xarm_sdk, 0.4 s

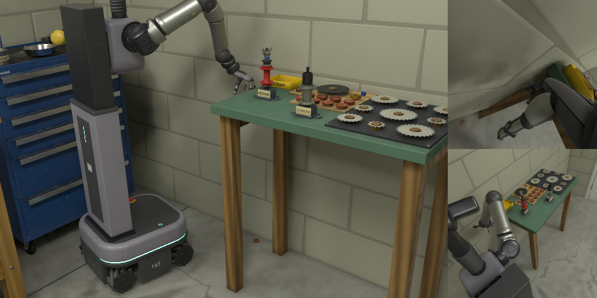R 518 -229 795, 5 5 -100, 71 -70 0, 60, tips 12 -11 103, 13 87 104, 5 37 63, -8 34 56. Base. Camera -811 -1860 1390, 55 75 -38, 80 -60 -3
arm.set_servo_cartesian([517.8, -229.4, 795.2, 180.0, -4.1, 45.2])
arm.set_gripper_position(631)
arm.move_thumb(12.4, -10.5, 103.2)
arm.move_index(12.8, 87.1, 104.5)
arm.move_middle(5.2, 36.6, 62.6)
arm.move_ring(-8.3, 33.7, 55.5)
base.move(0.0, 0.0, 0.0)

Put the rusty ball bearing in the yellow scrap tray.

arm.set_servo_cartesian([518.0, -228.8, 745.4, 180.0, -4.1, 45.2])
arm.set_gripper_position(629)
arm.move_thumb(12.4, -10.8, 103.5)
arm.move_index(12.8, 88.9, 104.5)
arm.move_middle(5.2, 36.7, 62.7)
arm.move_ring(-8.3, 33.7, 55.6)
base.move(0.0, -0.1, 0.0)
